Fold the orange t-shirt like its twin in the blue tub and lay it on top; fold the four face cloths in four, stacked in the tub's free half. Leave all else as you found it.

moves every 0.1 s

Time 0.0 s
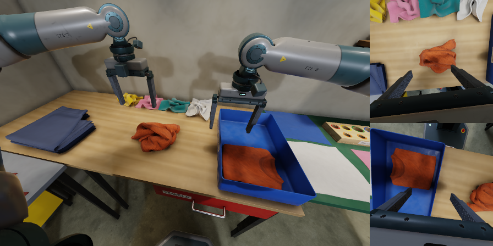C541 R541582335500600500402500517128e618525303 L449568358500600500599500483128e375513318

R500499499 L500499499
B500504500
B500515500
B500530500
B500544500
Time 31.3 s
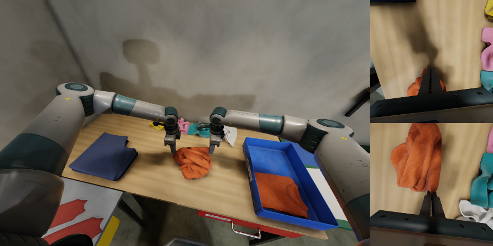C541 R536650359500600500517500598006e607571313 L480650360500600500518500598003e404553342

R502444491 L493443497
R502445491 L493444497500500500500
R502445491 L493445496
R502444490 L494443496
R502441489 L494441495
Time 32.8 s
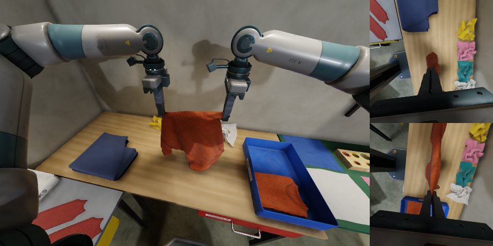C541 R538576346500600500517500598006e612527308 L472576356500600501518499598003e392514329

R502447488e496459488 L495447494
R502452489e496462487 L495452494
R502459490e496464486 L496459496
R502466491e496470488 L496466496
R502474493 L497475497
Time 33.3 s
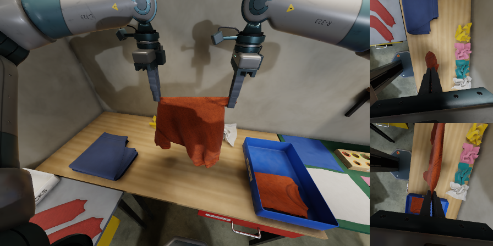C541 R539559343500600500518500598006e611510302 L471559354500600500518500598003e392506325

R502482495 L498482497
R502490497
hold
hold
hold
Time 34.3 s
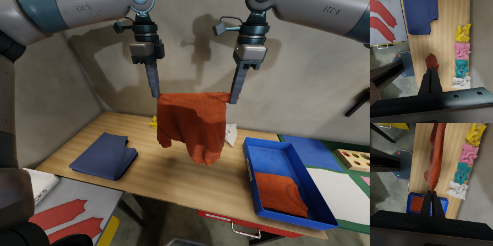C541 R539555342500600500518500598006e611507300 L470555354500600500518500598003e392504324

hold
hold
hold
hold
hold
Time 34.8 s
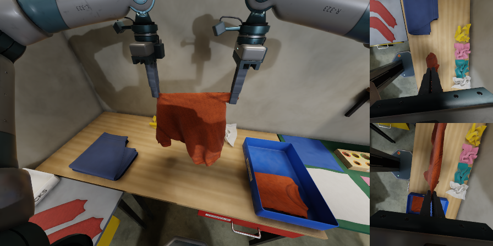C541 R539555342500600500518500598006e611507300 L470555354500600500518500598003e392504324

hold
hold
hold
hold
hold
hold
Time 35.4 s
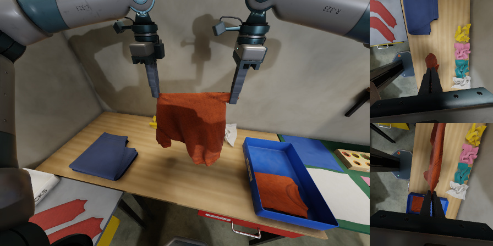C541 R539555342500600500518500598006e611507300 L470555354500600500518500598003e392504324

hold
hold
hold
hold
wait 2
R502502503 L500501503
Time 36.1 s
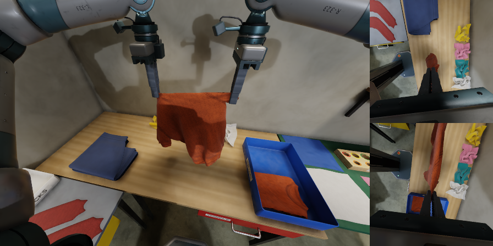C541 R539555342500600500517500598006e611507300 L471555354500600500518500598003e392504324

R502504508 L501503508
R504507518 L503507517
R505511526 L505510526e514506511
R506514535 L507514534e518508514
R506518540 L508517540e521510516
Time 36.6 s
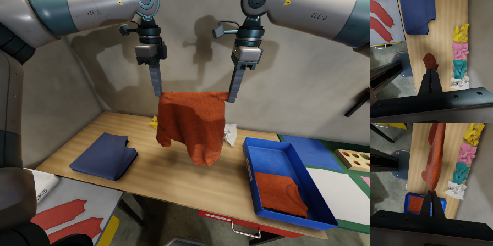C541 R540558349500600499518501598006e609510303 L472558361500600500518500598003e395505327

R506520543 L509520543e523513517
R506522543 L509522543
R506524541 L508524541
R506525537 L508524536
R505526529 L506525529
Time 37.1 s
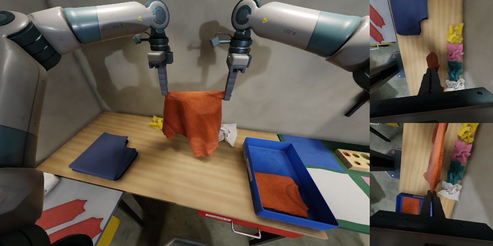C541 R542566365500600499518501598006e603516309 L475566377500600499518501598003e404510333

R504526521 L505525521
R503526511 L503526511
R502527503 L502527503
R501528497 L501528497
R501531493 L501530494
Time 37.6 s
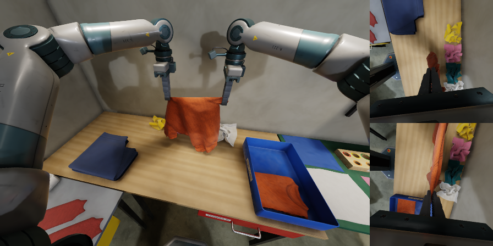C541 R543577371500600500518500598006e603522311 L477576382500600500518500598003e405516336

R501532491 L500532491
R500534489e509517500 L500534490e495514504
R500535488e509517500 L500535488
R500535487 L500536486
R500536485 L499536485
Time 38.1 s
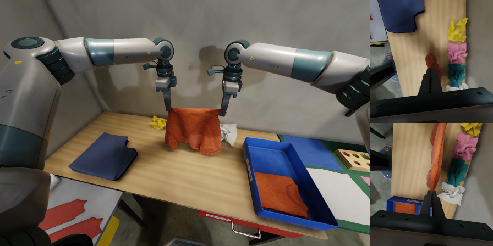C541 R543591367500600500518500598006e607529311 L477590379500600500518500598003e403522337

R500536484 L498536484
R499535484 L498535485
R499534484 L498533484
R498533483 L498533483
R498533481 L497533481
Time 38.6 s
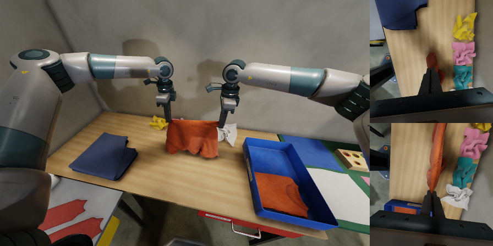C541 R543605362500600500517500598006e611536311 L476605373500600500518500598003e399528337

R497534479 L497534479
R497534476 L496535476e492515500
R496536473 L496535473
R496536470 L495536470
R495538467e508520497 L494537468
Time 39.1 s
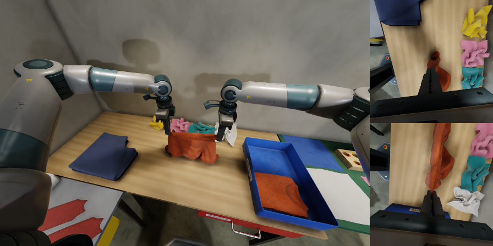C541 R541619353500600500518500598006e614544310 L475619364500600501518499598003e396534337

R495537465e507518497 L494538466
R495538464 L494538464
R494537463 L494538463
R494538462 L494537462
R494537462 L493537462
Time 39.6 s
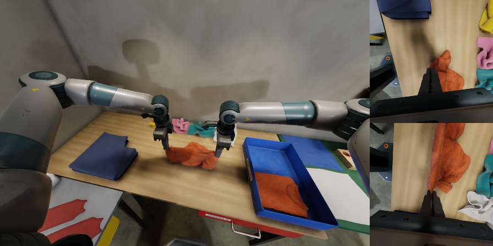C541 R538634339500600500518500598006e616551309 L472634351500600501518499598003e392542337

R494536461 L493536461e497520500
R494534462 L494534462
R495533463 L494533463
R495532465 L494531464
R495529467 L494529467
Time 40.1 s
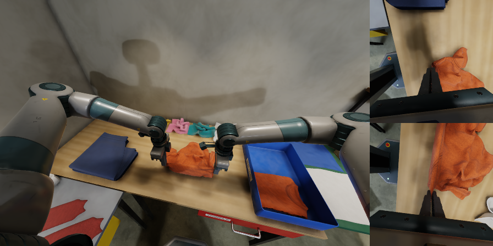C541 R536649325500600500518500598006e617562308 L470649336500600501518500598003e390551337

R495527468 L495526469
R496523471 L495524472
R496521474 L496521474
R497518478 L496518478
R498515481 L497515481e501512500
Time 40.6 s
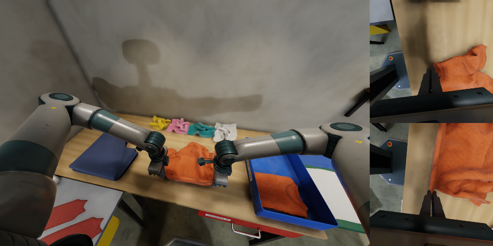C541 R534659314500600500517500598006e616570308 L468659326500600500518500598003e390560336

R498510486 L497511486e502509500
R499507490e498504500 L498507490e502504502
L499503494e500503500
Le501502500
L500500498
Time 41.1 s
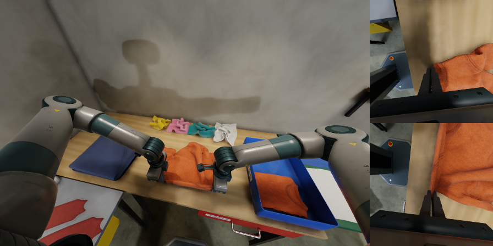C541 R533662310500600500518500598006e615572308 L467662322500600500518500598003e390562336

hold
hold
R500500498500500500515 L499500498500500500517
R500500496500500500535 L498500497500500500537
R500501495 L498500496
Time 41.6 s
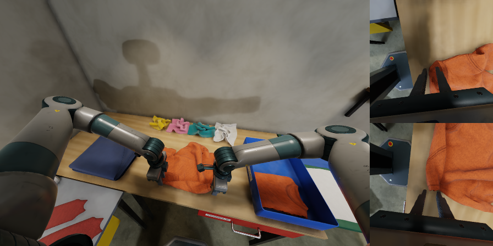C541 R533662310500600500518500598041e615572308 L467662322500600500518500598041e390562336

R500500495 L497500496
R500496496 L497496497
R500490498 L496490499
R500482499 L496481501
R500475499 L495475502
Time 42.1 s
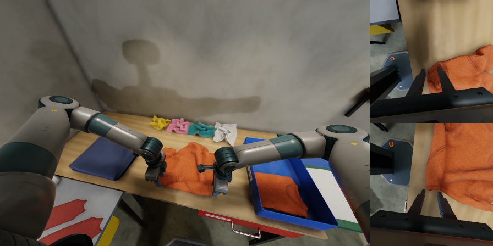C541 R533660309500600500517500598041e615571308 L465660321500600500518500598040e388561335

R500471499 L494471502e492479496
R500471499 L494471504e492477496
R498473500e501488501 L493473509e491477495
R495476500e496483505 L494476516
R490478501e491484508 L493478526
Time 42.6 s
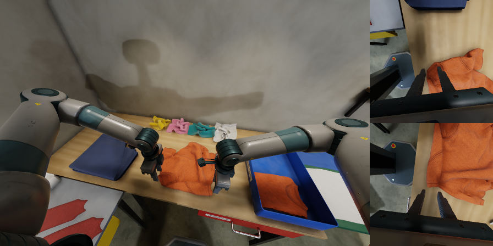C541 R533650309500600500518500598041e616566309 L463650324500600500518500598040e384553333

R485479503e484481512 L493479535
R481479504e483486512 L493478543
R479480505e480486513 L494479547
R480482504e481491511 L495481546
R481484504e480490511 L496484544
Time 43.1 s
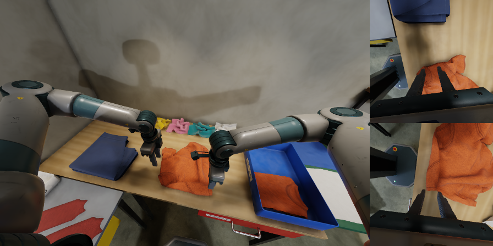C541 R526642311500600500518500598041e609559313 L460641340500600500518500598040e381546331

R485488503e485494508 L497487535
R488492502 L498491526
R493494501 L499493515
hold
hold
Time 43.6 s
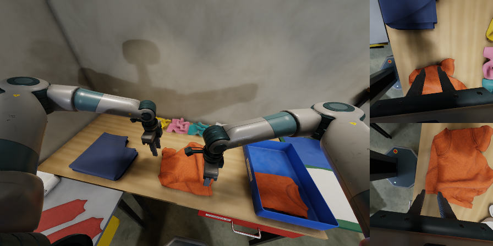C541 R521638312500600500518500598041e605557316 L460638351500600500518500598040e381543331

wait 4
R501500499 L501500498
hold
hold
L501499499
hold
hold
R500500499500500500503 L501499499500506500500
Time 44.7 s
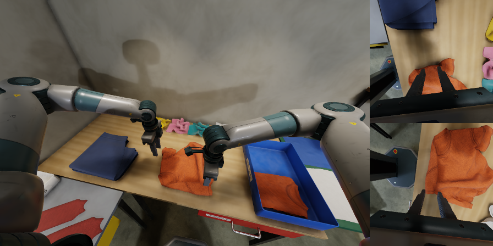C541 R521638312500600500518500598041e605557316 L460638351500600500518500598040e381544331

R499501499500500500505 L501500499500513500500
R496502499 L502502499500519500500
R494503499501500500503 L502503499500522500500
R492504500 L502504499500522500500
R490505500500500500503 L502505500501522500503e505501503
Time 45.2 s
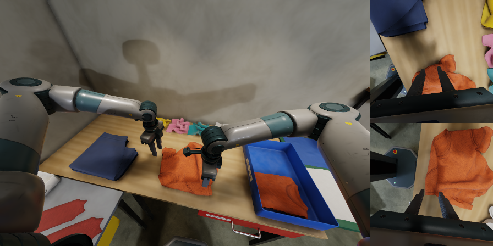C541 R520639312500600500518500598049e603558317 L460639351500600500540500592040e382544332

R488506500 L502506500501522501500
R486507500500500500503 L503507500501523501500
R485508501 L504508500500523500500
R483509501501500500503 L504508500500522500500
R482510501 L503509500500522500500
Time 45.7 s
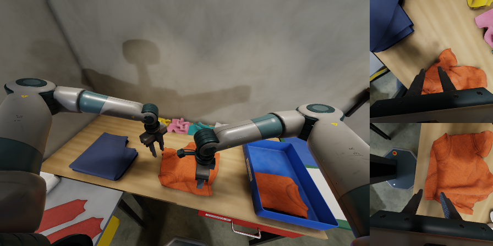C541 R514642313500600500518500598057e597560319 L461642351500600500566500575043e383545333

R482510501500500501503 L503509500500522500500
R482510501 L503510500500522500500
R482509501500500501503 L503510500500522500500
R482509501 L504509500500522500500e506502504
R483509501501500500503 L504509500500522500500
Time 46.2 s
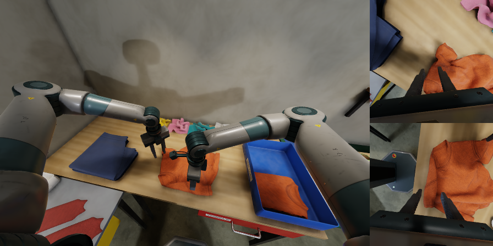C541 R507647314500600500518500598063e590564321 L462647352500600500586500552043e385548334

R484509500 L504508500500522500500
R485509500500500500503 L503508500500522500503
R486508500 L503507500500522500500
R487507501500500500503 L502507499500522500500
R489506501 L503506499501522500500
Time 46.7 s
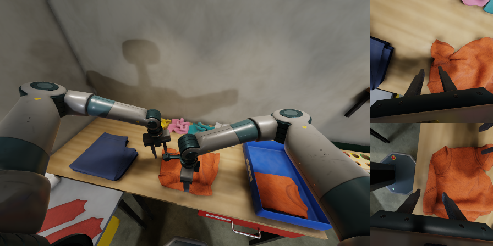C541 R500651315500600500518500598072e583568323 L463650352500600500597500523046e387549335

R491505500501500500503 L502505499501522500500
R493503500 L502503499501522500500
R496502499 L501501499500521501500
L501500499500516501500
hold
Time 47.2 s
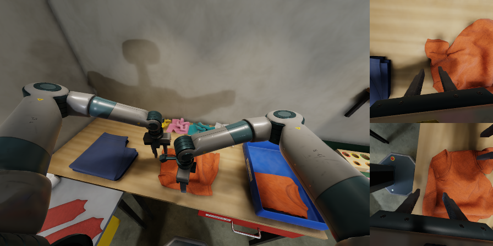C541 R498652315500600500518500598075e580569323 L464652352500600500600500494046e388550335

R500499499
hold
hold
hold
R500503499500500500497 L502503499
R500508498500500500495 L502509499e506505503
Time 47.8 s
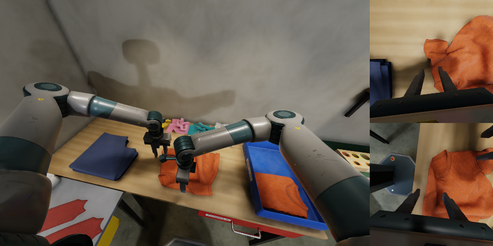C541 R497652315500600500518500598072e580569323 L464652352500600500600500491046e388550335

R500515497e499509499 L503518499e507509504
R499520497e498511499 L503524499e509513505
R499524497 L504528499
R499526497500500500496 L504530499500500500497
R499522497 L504525499
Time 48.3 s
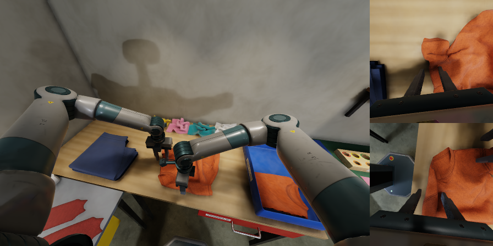C541 R497660314500600500518500598066e578574323 L465661352499600500600501491044e391554337

R500517498 L504519499
R500510498 L502511499
hold
hold
hold
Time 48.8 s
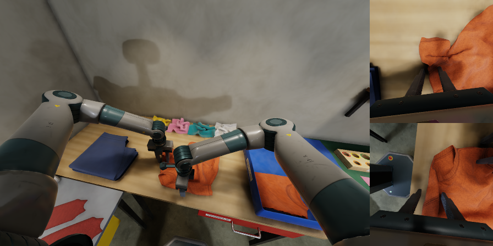C541 R496665314500600500518500598066e578577323 L465666353500600500600500491043e393557338

hold
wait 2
R501499498500500501483 L501501498500500500490
R500499497500500501467 L501501498500500500479
R500500495 L502501498
R500500494500500500482 L501501499500500501490
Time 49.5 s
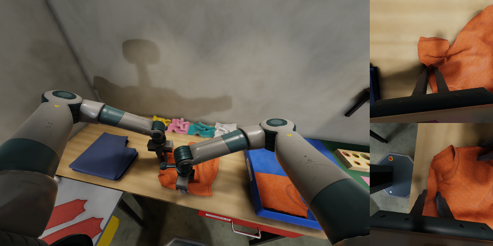C541 R496665314500600500518500598033e578577322 L466666352501600500600499491022e392558338

R500500493 L502501499
R500500493500500500492 L502501499500500501494
R500500494500500500492 L502501499500500500494
R500500495500500500495
R500500496
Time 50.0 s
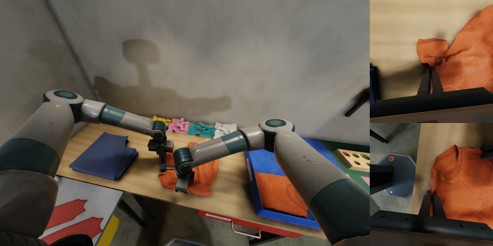C541 R496665312500600500518500598005e578578322 L466666353500600500600500491006e393558338

hold
L501501498500499500490
hold
hold
hold
hold
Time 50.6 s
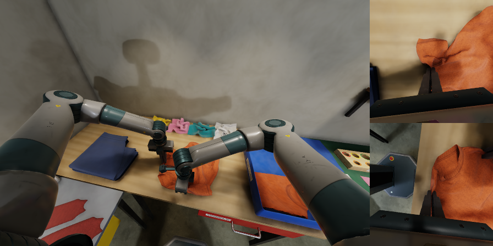C541 R496665311500600500518500598004e577578322 L466666352500600500600500492003e393558338

hold
R504494500 L500495497500496500500
R508486501 L500487496500491500500
R514473502 L500473494500487500500
R519461504 L500459493500485501500
R523451504 L500448491500484501500
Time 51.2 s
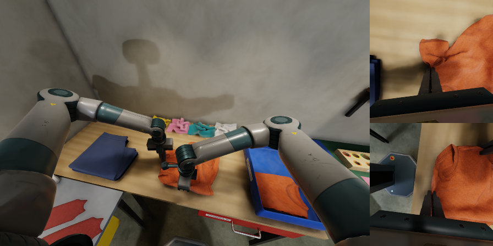C541 R499658312500600500518500598004e581573322 L466660351500600500600500503003e391555337

R526445505 L499441490500484501500e490466494
R526442505 L499439489500484500500e491464493
R525442505 L499439489500484500500e491463492
R521443505 L499440490499483500500
R519445505 L499442490499482500500
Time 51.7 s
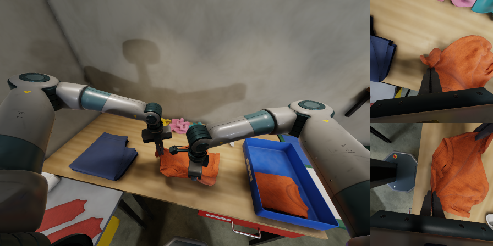C541 R509636314499600500518500598004e592557321 L466636348500600501597500525003e386541334

R518443505e520458492 L500441490499482500500
R517440505e518456491 L501439490500482500500e497468491
R517437505 L501436489500482501500e497464490
R517434505 L501433489500481501500e498461489
R517433505 L501432489500481500500e498462487
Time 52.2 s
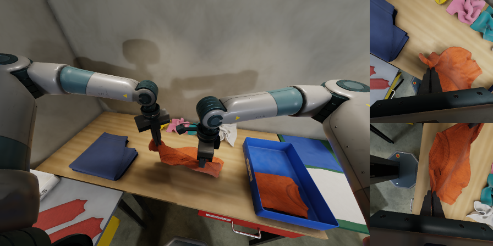C541 R515613317499600500518500598004e600540317 L466612344500600501587499549003e384527329

R517431505 L501431489500481500500e499462486
R516430505 L502430489500482500500e500462485
R516429505 L502430488499482500500e502463485
R515430505 L502430489499482501500e504463485
R515432505 L502432489499481501500e505463484
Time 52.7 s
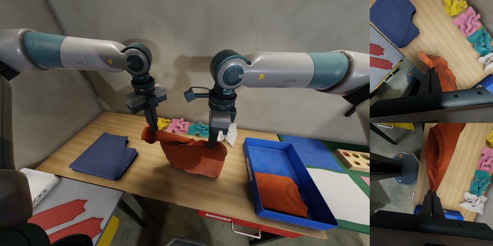C541 R521585319499600500518500598004e606523310 L466585340500600501572499569003e383512323

R515434505 L502434489500481501500
R514437505 L502437490500481500500
R513440504 L502441490500482500500
R512444503e500472486 L502445491500482500500
R511450503e500466482 L501450492500481501500e508472486
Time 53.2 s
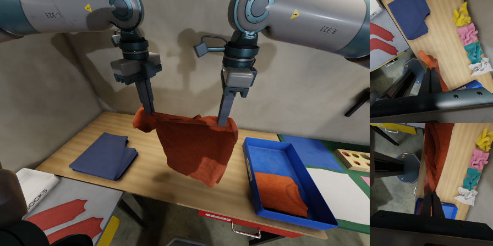C541 R526560322499600500518500598004e608511304 L467560337501600500552499585003e384499316

R510455502e499465481 L501455493500481501500e509473486
R508461502e498470483 L501462493500481501500
R507468501e498475485 L501469494500482501500
R505476501e498479487 L501477496500481501500
R504483501e498482489 L500484498500482501500
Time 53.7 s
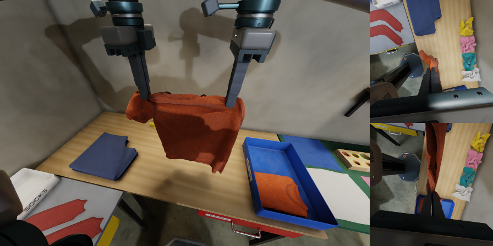C541 R529545323499600500518500598004e607499297 L467545334500600500529500596003e386490311

Re499489493 L500491498500487500500
hold
hold
hold
hold
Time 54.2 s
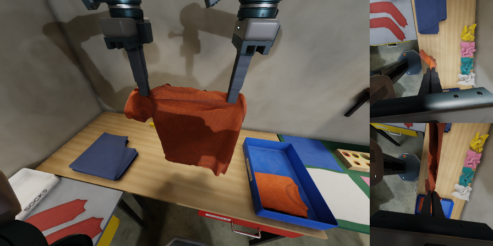C541 R530543323499600500518500598004e607496295 L467543334501600500518500598003e387488309

hold
hold
hold
hold
hold
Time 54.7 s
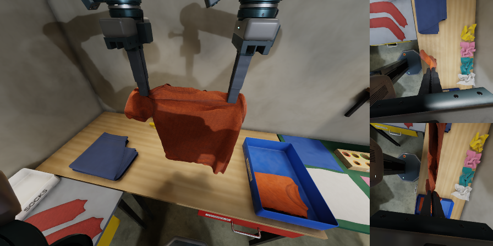C541 R529543323499600500518500598004e607496295 L467543334501600500518500598003e387488309

hold
hold
hold
hold
hold
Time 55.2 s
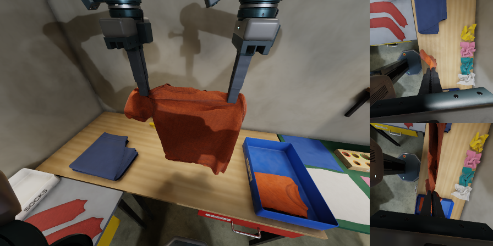C541 R530543323499600500518500598004e607496295 L467543334501600500518500598003e387488309

hold
hold
hold
hold
hold
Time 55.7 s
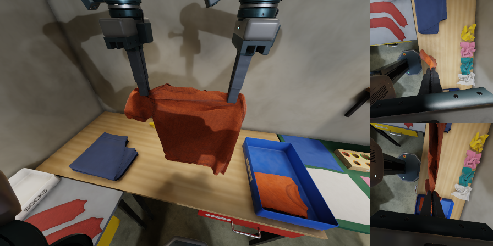C541 R530543323499600500518500598004e607496295 L467543334501600500518500598003e387488309

hold
hold
hold
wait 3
R501501494497504499500 L499501496498500502500
R500502489494509498500 L498502490495500502500
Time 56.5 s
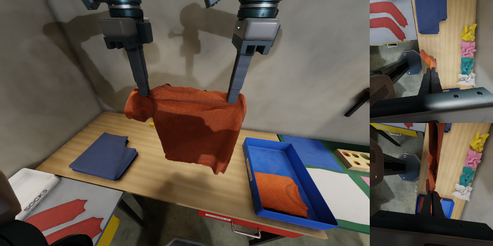C541 R529543323499600499519501598004e607496295 L467543334500600499517501598003e387488309

R499503481491513498500 L497504482492500502500
R497505474490515498500 L495506474490500502500
R495507466490516498500 L493507467490500502500
R494509460490516498500 L493509461490500503500e495503499
R493510455490516498500 L492510456490500503500e494502497
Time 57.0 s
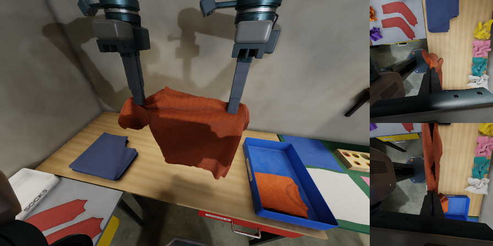C541 R528545312500599486539513591004e607494294 L465545322498599487517513598003e386489309

R493511453489516498500 L492511453490500503500e493503497
R493512452489516498500 L492512453490501502500e492504498
R493514453489516498500 L492514454489501502500e492506499
R493515456489516498500 L492515457489501502500e493506500
R493516460489516498500 L493516460489500502500
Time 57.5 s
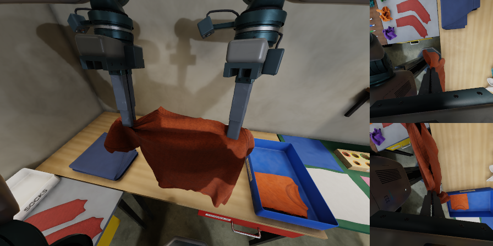C541 R524550295498596473557524578004e608492292 L462550305495596473517527595003e382490308

R494515466489516498500 L494515466490500502500
R496516472490515499500e505504499 L495516472490500502500
R497520479492512499500 L496520479492500502500
R499524485495508499500 L498524485
R500530488496505499500 L499530489497500501500
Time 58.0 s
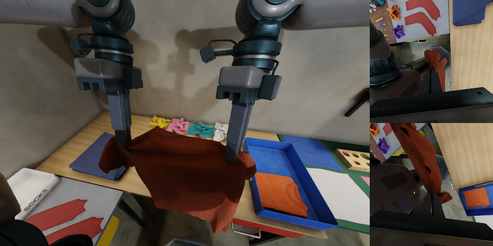C541 R522558286493593463570531565004e609493292 L460558296493593463516537592003e381493309

R500535490497504499500 L498535491497501500500e500514512
R500540491498504499500 L498540492
R500541492498504499500 L498541493498501500500
R500540493498503499500 L499540494498500501500
R500537494498503498500 L499537494
